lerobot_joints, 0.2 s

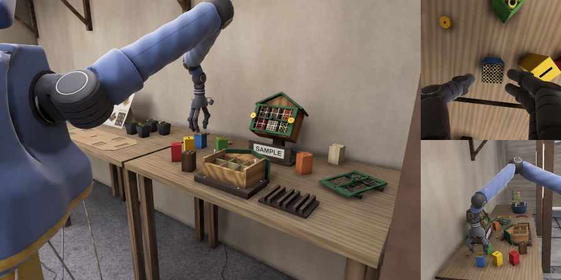R joints -49 141 32 94 -59 28 -16, 817 -442 119, 0 0 -100, -89 46 0, 58, tips 0 -41 177, 15 40 178, -15 40 178. Torso joints 591. Base. Camera -648 -688 480, 95 12 -28, 13 -99 -1
{"j1.pos": -49.1, "j2.pos": 140.9, "j3.pos": 31.9, "j4.pos": 93.6, "j5.pos": -59.1, "j6.pos": 28.3, "j7.pos": -16.0, "grip.pos": 38, "thumb_x.pos": 0.0, "thumb_y.pos": -41.2, "thumb_z.pos": 176.6, "index_x.pos": 15.2, "index_y.pos": 39.8, "index_z.pos": 178.2, "middle_x.pos": -15.2, "middle_y.pos": 39.5, "middle_z.pos": 177.8, "t1.pos": 590.8, "forward.pos": 0.0, "left.pos": 0.0, "turn_left.pos": 0.0}

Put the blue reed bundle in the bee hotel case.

{"j1.pos": -49.7, "j2.pos": 140.6, "j3.pos": 31.8, "j4.pos": 94.1, "j5.pos": -58.4, "j6.pos": 27.6, "j7.pos": -15.7, "grip.pos": 39, "thumb_x.pos": 0.0, "thumb_y.pos": -41.7, "thumb_z.pos": 176.5, "index_x.pos": 15.2, "index_y.pos": 39.6, "index_z.pos": 178.1, "middle_x.pos": -15.2, "middle_y.pos": 40.2, "middle_z.pos": 177.7, "t1.pos": 590.7, "forward.pos": 0.0, "left.pos": 0.0, "turn_left.pos": 0.0}
